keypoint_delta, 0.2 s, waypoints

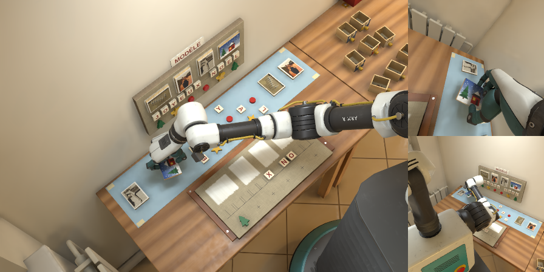R -213 1229 566, 0 100 0, -95 0 -31, 32, tips 16 15 110, 15 78 112, 6 45 63, -10 42 56, -22 41 51. Base. Camera 1298, -7 88 47, 100 8 0

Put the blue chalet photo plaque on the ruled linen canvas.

R544482506488499487514499513t500513497i502488498m500500500r500501499l500500500 B500500500
